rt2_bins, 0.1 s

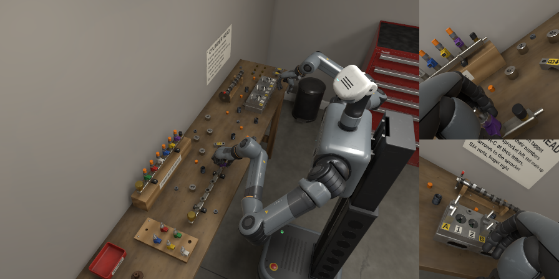R 341 -522 161, 1 1 -100, 92 -40 0, 36, tips 17 21 123, 26 73 125, 6 73 124, -13 40 66. L 506 36 72, 10 -6 -99, -99 3 -10, 25, tips 16 -23 123, 25 -64 125, 6 -64 124, -14 -43 56. Base. Camera 211 963 1194, 26 -66 -71, -93 -36 0

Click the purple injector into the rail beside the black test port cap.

0 128 128 128 128 128 128 159 128 128 128 128 128 128 128 128 128 128 128 128 128 128 128 128 128 128 229 128 128 128 128 128 128 128 128 128 128 128 128 128 128 128
